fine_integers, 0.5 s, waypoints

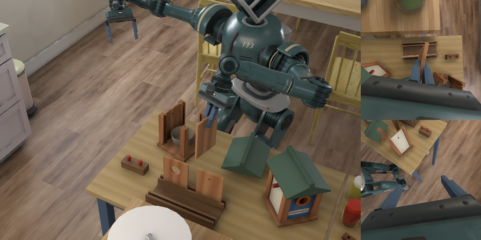R 405 -399 315, 20 55 -81, 94 -34 0, 100. L 523 278 350, 41 6 -91, 13 -99 0, 7. Base. Camera 1306 1093 1304, -49 -59 -64, -78 63 1
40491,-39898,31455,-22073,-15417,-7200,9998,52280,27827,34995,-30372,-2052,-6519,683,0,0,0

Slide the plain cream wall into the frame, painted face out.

40497,-39911,31437,-22068,-15415,-7206,9998,48983,19010,35444,-27446,-10363,-5821,22,-1,3,-2
